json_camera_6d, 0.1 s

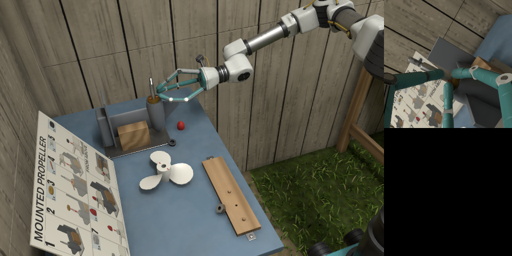R -106 -123 1120, -94 29 -18, 10 73 67, 14, tips 0 -13 199, 12 6 199, -11 7 199. Base. Camera 1583, -5 -75 -66
{"arm": {"position": [-0.106, -0.123, 1.120], "rotation": [-0.325, -0.614, 0.720, 0.100, 0.735, 0.671], "gripper": 0.014, "thumb": [0.000, -0.013, 0.199], "index": [0.012, 0.006, 0.199], "middle": [-0.011, 0.007, 0.199]}, "base": [0.000, 0.000, 0.000]}

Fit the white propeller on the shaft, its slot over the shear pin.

{"arm": {"position": [-0.100, -0.124, 1.121], "rotation": [-0.324, -0.613, 0.720, 0.100, 0.735, 0.671], "gripper": 0.014, "thumb": [0.000, -0.013, 0.199], "index": [0.012, 0.006, 0.199], "middle": [-0.011, 0.007, 0.199]}, "base": [0.000, 0.000, 0.000]}
